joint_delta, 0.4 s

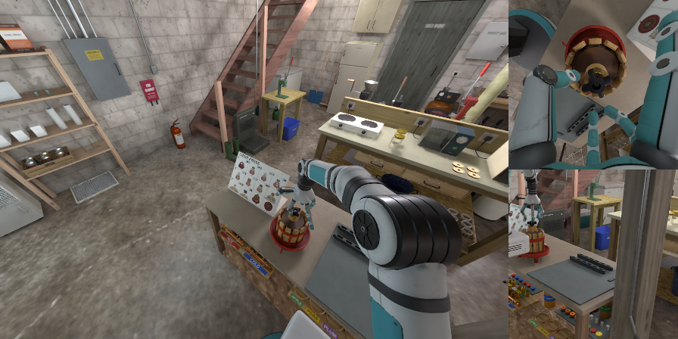R joints -41 38 84 0 58 56, 520 405 281, -1 0 -100, 97 -26 -1, 66, tips 0 -45 146, 113 -37 129, 7 35 142, -24 34 147, -112 -36 130. Torso joints 799. Base. Camera 7 245 954, 57 49 -66, 65 -76 0

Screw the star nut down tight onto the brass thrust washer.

R500455466499580503524t500493501i500500500m522508505r494509500l498499497 B500500500
